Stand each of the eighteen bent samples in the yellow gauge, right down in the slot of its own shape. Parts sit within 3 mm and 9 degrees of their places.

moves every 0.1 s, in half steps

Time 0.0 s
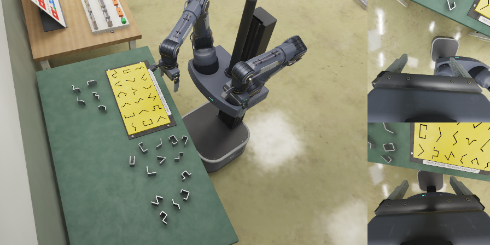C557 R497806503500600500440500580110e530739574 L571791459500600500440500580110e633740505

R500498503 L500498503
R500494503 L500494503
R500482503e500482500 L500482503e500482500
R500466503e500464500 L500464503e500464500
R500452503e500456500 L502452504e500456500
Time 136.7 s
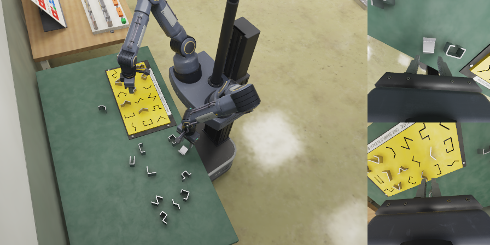C557 R450821501500600500505500400013e472724566 L523852444500600501424499566046e571733429

hold
hold
hold
hold
L503500500
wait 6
L500502500
L501508499501500499500
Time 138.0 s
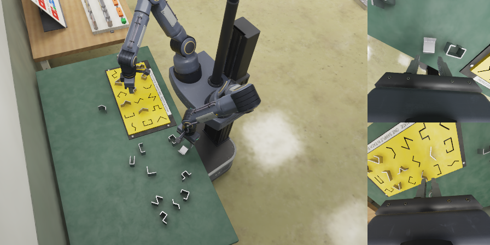C557 R450821501500600500505500400013e472724566 L523853444500600501424499566046e571733429

R501498501 L501516501
L501526501
L501532501
L501532501
L500526503
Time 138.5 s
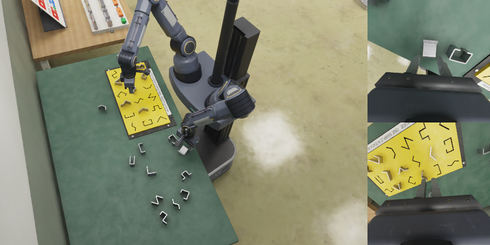C557 R450821501500600500505500400013e472724566 L523860443500600501424499566046e565738425

L501520501
L501514501
L501508501
L501502501
hold
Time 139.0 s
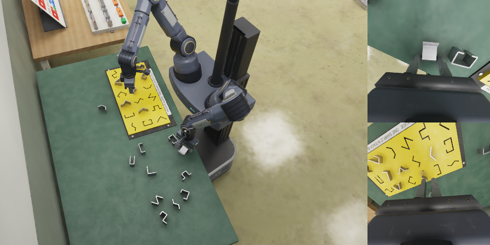C557 R450821501500600500505500400013e472724566 L523864443500600501424499566046e562740423

hold
L501500501500500500460
L501500501500500500460
L501498501500500500460
L501498501
L501500501500500500466
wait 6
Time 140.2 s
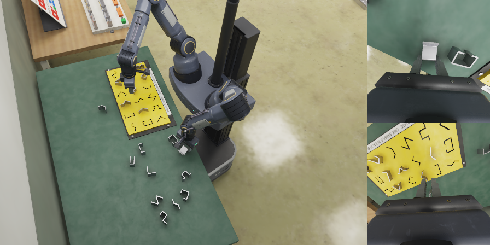C557 R450821501500600500505500400013e472724566 L523864443500600501424499566033e562740423

L501486501
L501468501e526484510
L501446501e542470522
L500428503500502500500e553460537
L497414503501506501500e558456549
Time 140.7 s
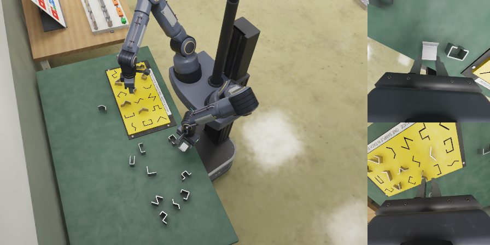C557 R450821501500600500505500400013e472724566 L523853443500600501425499566033e571734428

L493410505502512504500e557456554
L488420508503520505500e546466547
R501500501 L482428508502528507500e538476542
L478450510502536510500
L474464511503540511500
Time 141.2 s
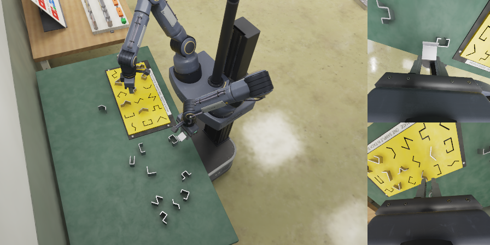C557 R450821501500600500505500400013e472724565 L519833445495600504442494581033e583725440

L474482511503540511500
L474494511502542513500
L475498513499540513500
L475498513498540514500
L475498513498540514500
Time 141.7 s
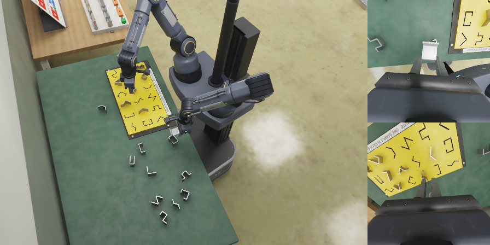C557 R450821501500600500505500400013e472724565 L511830448486599509478488597033e583727438

L474498511498540514500
L474498511498540514500
L475498513498538514500e498520472
L475498513497540516500
L475498513494540516500
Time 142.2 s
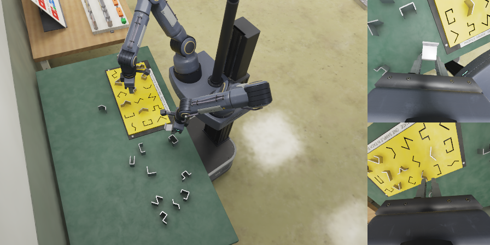C557 R450821501500600500505500400013e472724565 L505830451478597513513489599033e582731431

L475498513494540516500
L474496514494538516500
L475498513492536517500
L474498511491538519500
L475498513492538517500
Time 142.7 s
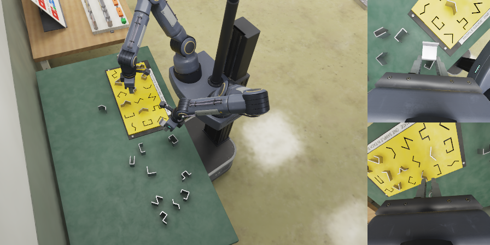C557 R450821501500600500505500400013e472724565 L497830455468593518553502585033e581736426

L475496513492538517500
L474496511490538518500
L475498513488536519500e493530475
L475498513488536519500e493530475
L477496511488536519500e492526476
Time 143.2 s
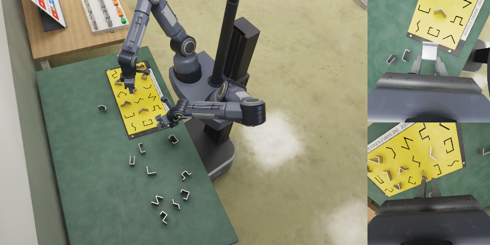C557 R450821501500600500505500400013e472724566 L489830458460589523578520560033e579743419

R503498500499500499500 L475496513487536521500e490526478
R507500498498500496500 L475498513487534521500
R514500488494500489500 L475498513487534521500
R523498478489500479500 L475496513484534521500
R530498470486500471500 L475496513484532521500
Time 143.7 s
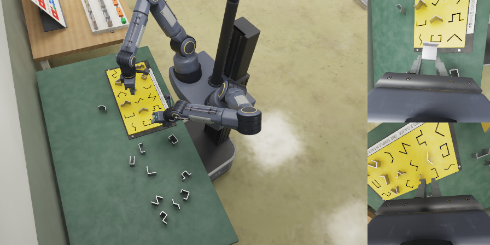C557 R453821498509600495505495400013e471725566 L482829461451583527586542528033e576750414

R535496464481500464500 L475496513484534521500
R538496461480500463500 L475496513484532521500
R539496460481500464500 L475496513483532522500
R538494461481500464500 L477496511483532522500
R535494464481502464500 L478496510483530522500
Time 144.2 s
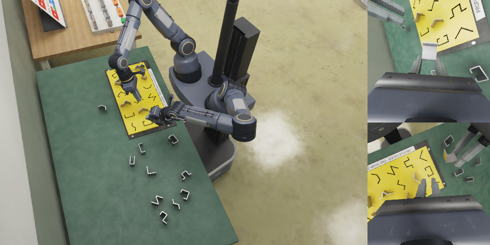C557 R462820487541589479500476403013e461732565 L475829464444577531579561493033e572757410

R532494467483502468500 L479498511484526521500
R528494472484500473500 L482498511484522518500
R522494479487500478500 L485498508487518515500
R516496485491500484500 L489496506491514510500e492520490
R511496491495500490500 L496498504495508506500
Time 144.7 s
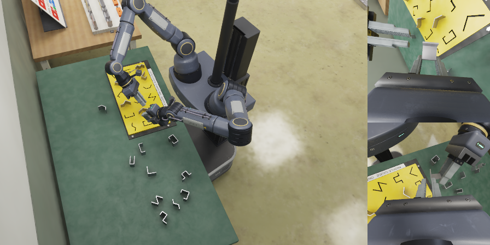C557 R469819479560573467492465407013e454739565 L470828466439572533565570469033e569761408

R508498494497500495500 L497498503496504504500
hold
L500498503500502500500
hold
hold
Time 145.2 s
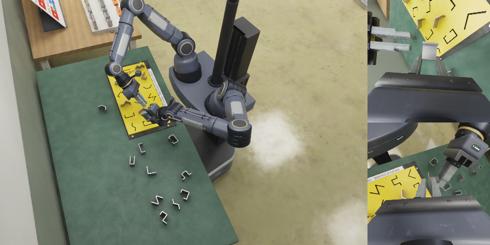C557 R470819478562571466491464407013e453740564 L469828466438571534563570466033e568762407

hold
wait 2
R506502500
R508504500500500497500
R513510498
R518516495
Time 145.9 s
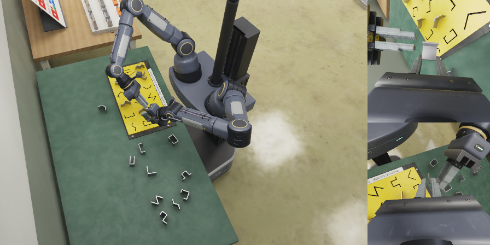C557 R472821478563570466491464407013e452741564 L469828466438571533563570466033e569762407

R521520492
R521520492
R517516493
R512512495
R510508498
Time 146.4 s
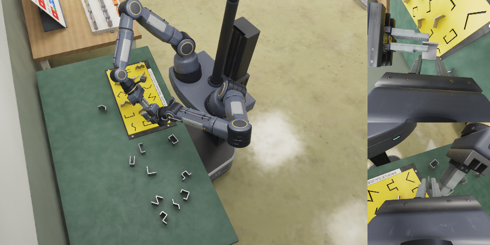C557 R476826475563570466491464407013e450743561 L469828466438571534563570466033e569762407

hold
R504500501
R501500501500500500487
hold
hold
R501498501
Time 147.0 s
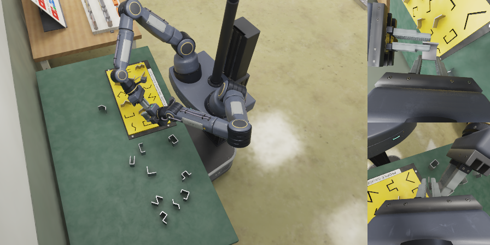C557 R476826475563570467491464407012e450743560 L469828466438571534563570466033e569762407

hold
hold
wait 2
L501500501499500501512
hold
hold
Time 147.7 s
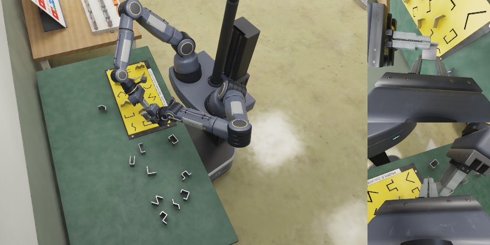C557 R476826475563570466491464407002e450743560 L469828466438571533563570466033e569762407

hold
hold
L501498501
L503496500
L506494500
L510490498
